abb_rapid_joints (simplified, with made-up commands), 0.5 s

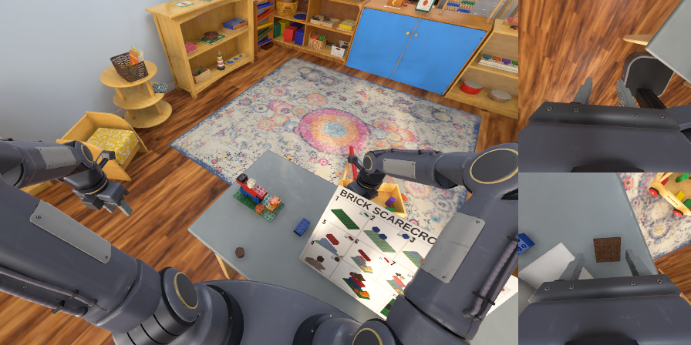R joints 10 49 7 88 -35 47 -18, 527 -241 67, 0 0 -100, 62 -79 0, 78. L joints 40 7 -8 110 -16 49 -38, 278 487 187, 0 0 -100, 1 -100 0, 45. Torso joints 501. Base. Camera 47 16 768, 61 12 -78, 20 -98 0
T_ROB_R: MoveAbsJ [10.2,49.2,7.0,87.9,-35.5,46.9,-18.2], v10, fine, tool0;
T_ROB_R: g_MoveTo 77.8;
T_ROB_L: MoveAbsJ [39.9,7.2,-8.1,110.4,-16.2,48.6,-37.8], v10, fine, tool0;
T_ROB_L: g_MoveTo 44.5;
Set_torso [500.6];
Set_base [0.0,0.0,0.0];

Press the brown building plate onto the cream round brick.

T_ROB_R: MoveAbsJ [12.3,51.0,5.7,88.6,-36.3,43.2,-18.4], v80, fine, tool0;
Set_base [0.0,0.1,0.0];
